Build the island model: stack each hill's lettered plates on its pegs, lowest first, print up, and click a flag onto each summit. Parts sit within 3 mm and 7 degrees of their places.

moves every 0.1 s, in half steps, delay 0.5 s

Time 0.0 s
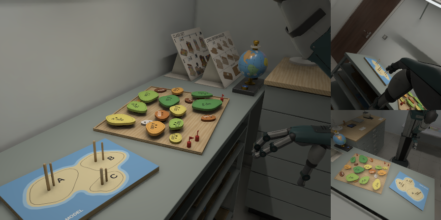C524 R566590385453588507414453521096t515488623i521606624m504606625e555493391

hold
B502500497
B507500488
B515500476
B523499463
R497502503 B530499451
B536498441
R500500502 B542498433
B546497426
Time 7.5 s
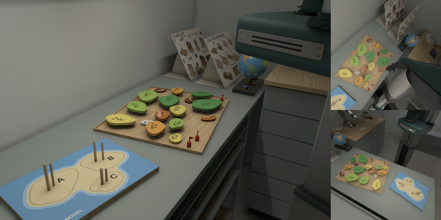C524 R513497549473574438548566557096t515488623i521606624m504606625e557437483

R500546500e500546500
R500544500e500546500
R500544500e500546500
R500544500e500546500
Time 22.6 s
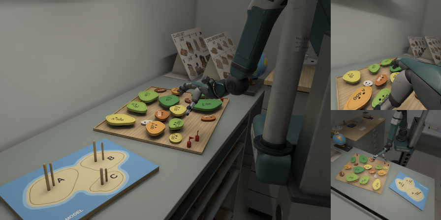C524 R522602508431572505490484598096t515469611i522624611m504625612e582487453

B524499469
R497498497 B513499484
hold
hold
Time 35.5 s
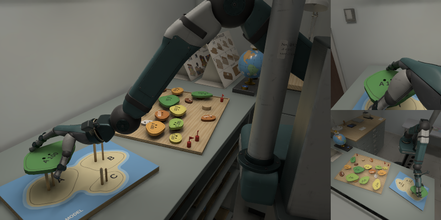C524 R427606408443570458428482567096t515487622i521606623m504615622e534507409

hold
R500508500
R500516500
R500524500
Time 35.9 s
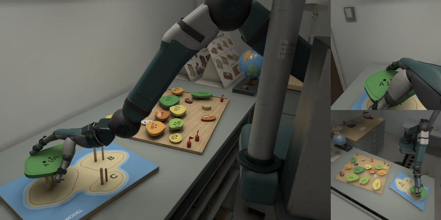C524 R427608408443570458428482567096t515487622i521606623m504615622e533509409

R500526502
R502538501
R502550501
R500552500t500504501m501490502
R500544500
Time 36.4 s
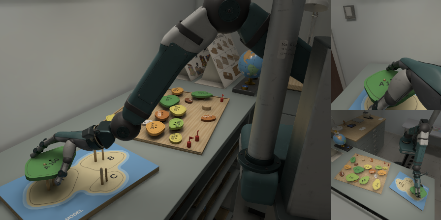C524 R427610408443570458428483567096t515487622i521606623m504615622e532510409

R500526500
hold
hold
hold
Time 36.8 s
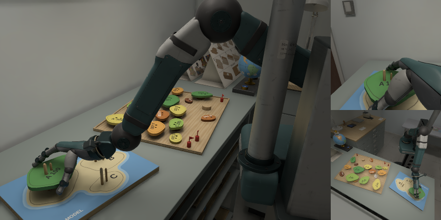C524 R427617408443570458428482567096t515487622i521606623m504615622e529515409

Rt499502500m500495501
Rt500499500m500500501
Rt500497499i500502499m500502499
Rt500496498i500505497m500504497
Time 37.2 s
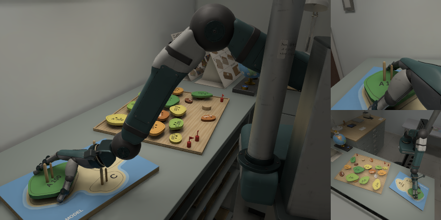C524 R427624408443570458428482567096t516487622i521606623m504615622e526520409

Rt500493496i500512493m500509492
Rt500486493i500514492
Rt499488493i500511493m501505495
Rt497492495m501501498
Rt499497497
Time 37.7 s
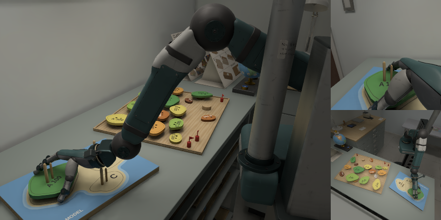C524 R427624408443570458428482567096t516485621i521606623m503616622e526520410

Ri500501499m500499500
R500482500
R500450500t501500500
R500420502
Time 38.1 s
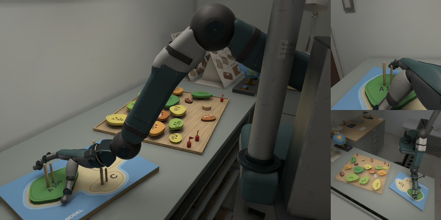C524 R427623408443570458428482567096t516473616i521620615m504625615e526520410

R501402506
R499414533508502498500
R495442575517502494500
R491472611525504492500
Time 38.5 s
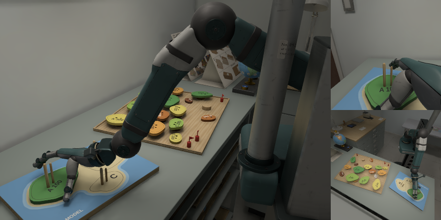C524 R427623408443570458428483567096t515470613i521622613m504624614e527519409

R489488632528504489500
R493494639530504489500
R496496641528504487500
R500498642527504485500
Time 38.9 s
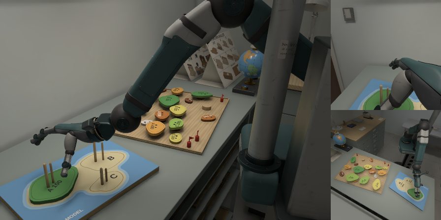C524 R427604413443572461429481567096t515470613i521622613m504624614e534507410

R508498642527502485500
R516498642527502485500
R525498642525502486500
R526496640523502484500
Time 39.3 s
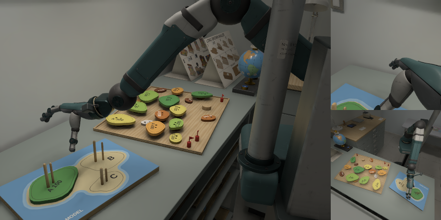C524 R425602439448582477429473564096t515470613i521622613m504624614e536507419

R527498635523502484500
R523498618519500485500
R520500594516500488500
R514498562511500493500
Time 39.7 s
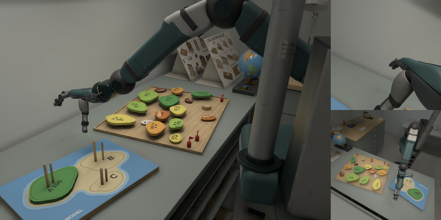C524 R426602468457590495427468560096t515470613i521622613m504624614e536510429

R509498529505500497500
hold
R500498502
hold
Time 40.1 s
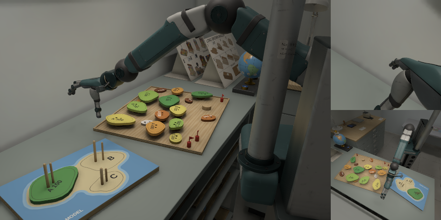C524 R431602494467594508424468556096t515470613i521622613m504624614e538515439

Rt505503502i500502499
Rt533524507i502507496m500504500
Rt558555500i504513491m500513498
Rt560584481i505513490m500521494
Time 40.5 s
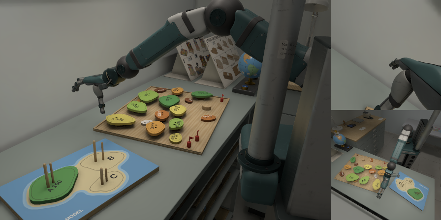C524 R432601499469594512423468555096t515470613i521622613m504624614e538517442

Rt528597462i504513490m500523489
Rt490585458i502509492
Rt473553474i501505495
Rt481521492i499499501m500501500
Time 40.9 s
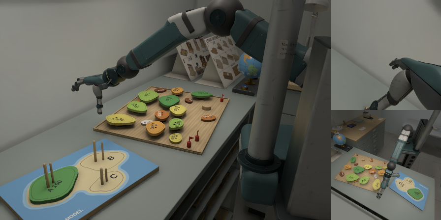C524 R432602500469594512423468555096t535482618i522627611m504626614e538517442

Rt489498507i494481516m500483513
Rt491481514i490449527m500430520
Rt482467513i492421522m501399489
Rt471457503i497431508m502415460
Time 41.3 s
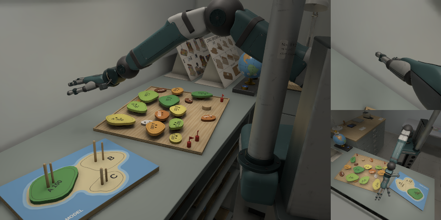C524 R432602500469594512423468555042t577590577i527642599m504652603e538517442

Rt471462494i500462498m502459456
Rt479475494
Ri500496499m501497492
Rt494497497i500498499m500500495
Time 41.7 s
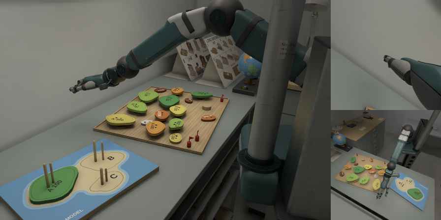C524 R432602500469594512423468555001t556590586i518606624m504607625e538517442

Rt498498498i500497499m500500496 B500500497
Rt498498499 B500500488
Rt498498498i500499500m500500499 B501500474
R502500501 B502500460
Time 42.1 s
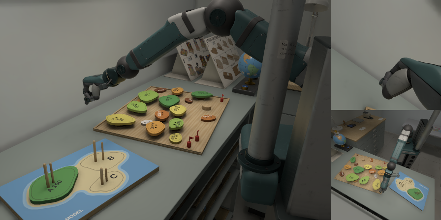C524 R432602500469594512423468555000t527547585i517551626m506544579e538517442

R503500503 B502500447
B502500437
B503500429
R502500500 B504500424
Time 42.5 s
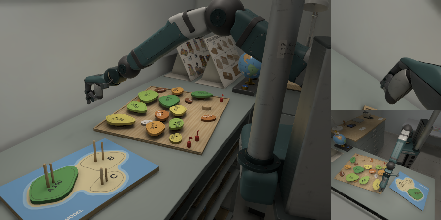C524 R434602503469594512424468556000t522545582i517548625m506543575e539517442

R502500501 B504500420
R502498501 B503500419
B503500421
B503500425
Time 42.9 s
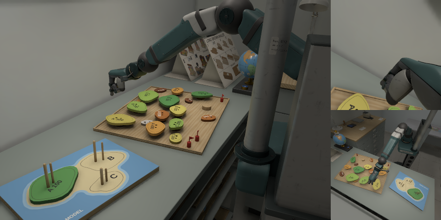C524 R454602528472594517434468567000t521544581i517548625m506543574e547517451

B503500431
B503500441
R500500498 B502500452
R500500498 B502500465
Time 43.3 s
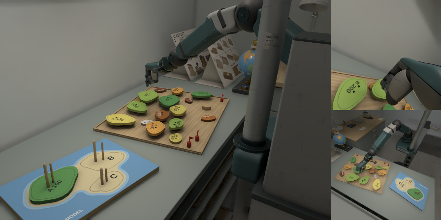C524 R489602558476594523450468581000t521544581i517548625m506543574e562517462

R498500499 B501500478
B499500494
R498500499 B491500512
B482500527
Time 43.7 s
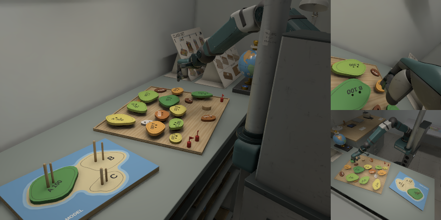C524 R523601576481594527466468588000t521544581i517548625m506543574e578517469

R495498497 B479499532
B485500524
hold
hold
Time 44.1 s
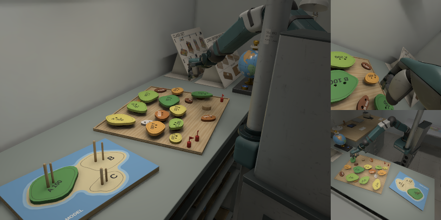C524 R533602580482594528471468590000t521544581i517548625m506543574e583517471

R502500501
hold
hold
hold
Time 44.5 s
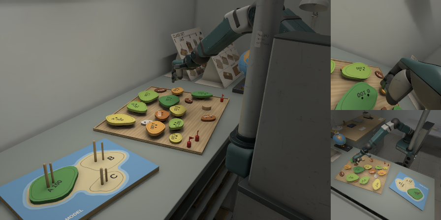C524 R513601569480594527464468588000t521544581i517548625m506543574e573517464

hold
hold
hold
hold
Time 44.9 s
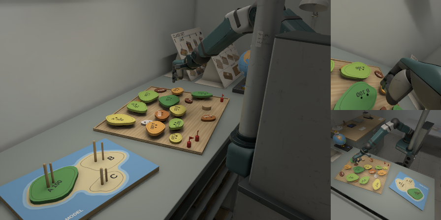C524 R514601570480594527465468588000t521544581i517548625m506543574e573517464

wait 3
R512522518500502500500
R527546537500506500500
R537570553500508500500
R537574555500508502500
R527572539500506502500
R517566521
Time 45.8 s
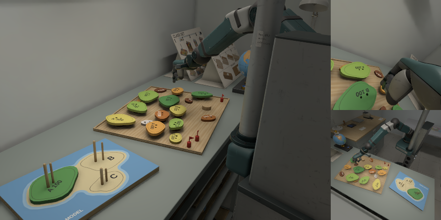C524 R515602570480594527465468588000t521544581i517548625m506543574e573517464

R501554504
R487540499502498500500
R472524504502496500500
R461510511500496500500
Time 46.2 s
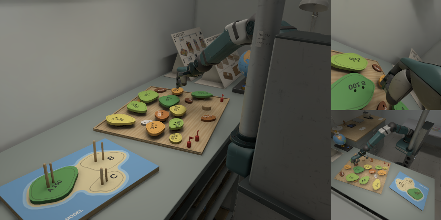C524 R520613579481594527469468589000t521544581i517548625m506543574e574529471

R456500512500496500500
R455498508500494500500
R453498503500494500500
R452500499500494500500
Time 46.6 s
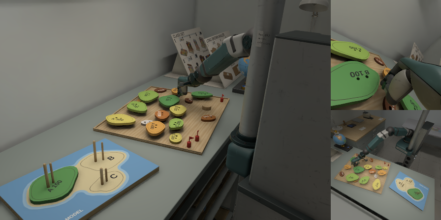C524 R521625582481594528470468590000t521544581i517548625m506543574e573538474

R453498492500494502500
R456498486502494501500
R458498485502494500500
R464500488500494500500
